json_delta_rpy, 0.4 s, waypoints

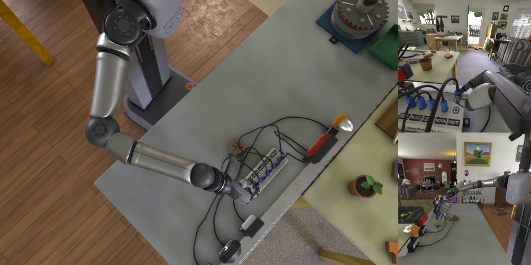R 624 -267 974, 33 65 -68, 90 -43 3, 3, tips 12 27 105, 13 48 106, 6 38 53, -8 36 47. Base. Camera 525 -453 1937, -14 23 -96, 82 57 1

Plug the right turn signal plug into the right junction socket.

{"arm": {"position": {"x": 5.8, "y": 7.3, "z": -18.0}, "rotation": {"roll": 2.7, "pitch": 0.7, "yaw": -2.0}, "grip": 0.00, "thumb": {"thumb_x": 2.1, "thumb_y": 16.0, "thumb_z": -5.7}, "index": {"index_x": 2.7, "index_y": -17.0, "index_z": -6.9}, "middle": {"middle_x": 0.0, "middle_y": 0.0, "middle_z": -0.2}, "ring": {"ring_x": 0.0, "ring_y": 0.0, "ring_z": -0.1}}}
